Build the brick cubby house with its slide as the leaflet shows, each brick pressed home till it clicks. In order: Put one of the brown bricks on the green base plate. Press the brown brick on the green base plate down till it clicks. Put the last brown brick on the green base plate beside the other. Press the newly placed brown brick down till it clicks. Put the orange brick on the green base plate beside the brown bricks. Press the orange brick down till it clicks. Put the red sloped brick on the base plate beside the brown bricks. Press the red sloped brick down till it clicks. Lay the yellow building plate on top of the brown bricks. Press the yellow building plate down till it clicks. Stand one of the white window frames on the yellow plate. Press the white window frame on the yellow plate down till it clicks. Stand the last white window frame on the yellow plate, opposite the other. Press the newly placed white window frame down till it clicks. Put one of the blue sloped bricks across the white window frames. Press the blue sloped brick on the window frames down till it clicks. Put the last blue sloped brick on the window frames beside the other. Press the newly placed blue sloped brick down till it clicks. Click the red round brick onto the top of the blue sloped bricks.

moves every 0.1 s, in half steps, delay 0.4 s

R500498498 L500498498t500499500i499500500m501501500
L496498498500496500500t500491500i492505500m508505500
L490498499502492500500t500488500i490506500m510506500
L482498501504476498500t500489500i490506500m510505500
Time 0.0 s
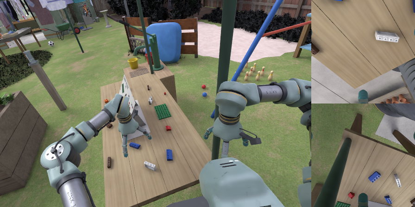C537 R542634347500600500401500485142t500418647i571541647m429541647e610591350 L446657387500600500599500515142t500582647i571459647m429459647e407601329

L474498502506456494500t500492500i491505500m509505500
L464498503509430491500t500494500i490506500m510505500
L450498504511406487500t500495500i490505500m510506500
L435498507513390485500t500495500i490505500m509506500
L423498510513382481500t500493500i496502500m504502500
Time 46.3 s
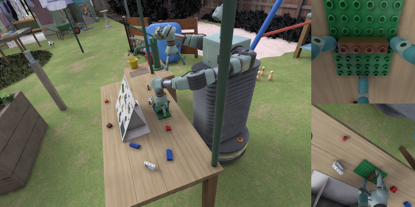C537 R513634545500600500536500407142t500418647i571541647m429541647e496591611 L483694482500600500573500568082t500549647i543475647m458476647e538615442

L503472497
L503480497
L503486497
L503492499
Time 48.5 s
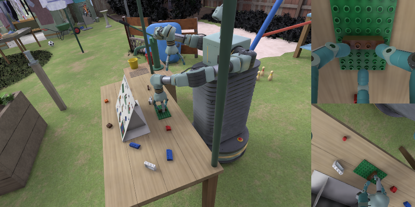C537 R513634545500600500536500407142t500418647i571541647m429541647e496591611 L482688484500600500573500568042t500528647i525485647m475486647e537611443

L503520499498500499500
L503524499
L503526499
Lt500501501i501500501
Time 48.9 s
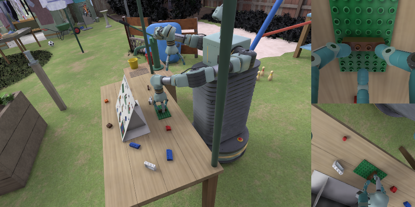C537 R513634545500600500536500407142t500418647i571541647m429541647e496591611 L482689484500600500573500568040t500528646i525486646m476486647e537612444

hold
hold
L503518497t500502502
L503514497i502500502
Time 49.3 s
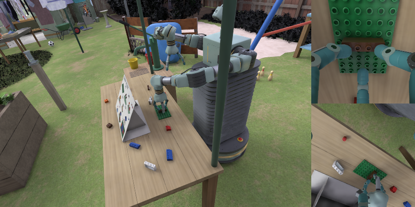C537 R514634545500600500536500407142t500418647i571541647m429541647e496591610 L482690484500600500573500568039t500527646i523486646m476486647e537613444

L503510499
L503506499
L504502500t500502501
L504498500t500502501i503500502
L504492501
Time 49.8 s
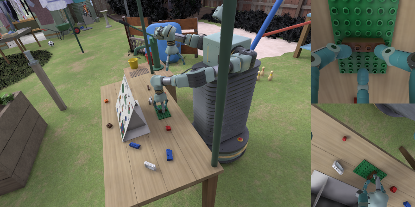C537 R514634545500600500536500407142t500418647i571541647m429541647e496591610 L482690484500600501573500568038t500527646i523486646m476486647e537613444

L504488501t500502501
L504484501i503499501
L503480499t500499499
L503482499i499499499
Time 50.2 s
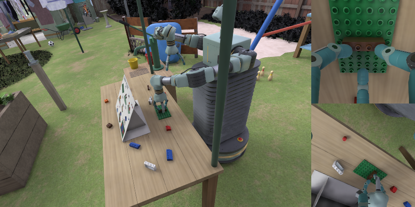C537 R513634545500600500536500407142t500418647i571541647m429541647e496591610 L482690484500600500573500568039t500527647i523487647m476486647e537612444

hold
Li499500499
hold
hold
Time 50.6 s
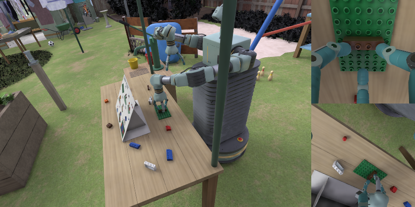C537 R513634545500600500536500407142t500418647i571541647m429541647e496591611 L482689484500600499573500568041t500529648i526486648m476486647e537611444

R496504505500492500500t500508500i493496500m507496500 L504486500
R486512510500480500500t500512500i490494500m510494500 L507472498
R465528523500456500500t500511500i490495500m510495500 L515446493
R446542535500434500500t500508499i491495499m509495499 L525422484
R422558552500408500500t500506500i491495500m509495500 L548398469500498500500
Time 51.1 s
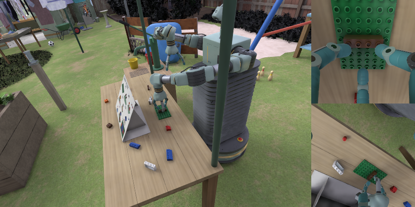C537 R513634545500600500536500407142t500418647i571541647m429541647e496591611 L482687484500600499573500568040t500528647i524486647m476486647e537610444

R406570562500390500500t500505500i491494500m509494500 L570386456500496500500
R392580570499376502500t500506500i490494500m510494500 L591382441
R389586573499368502500t500507500i496498500m504498500 L607386432500496500500
R387590572499364502500t500508500i496498500m504498500 L618396425500496500500
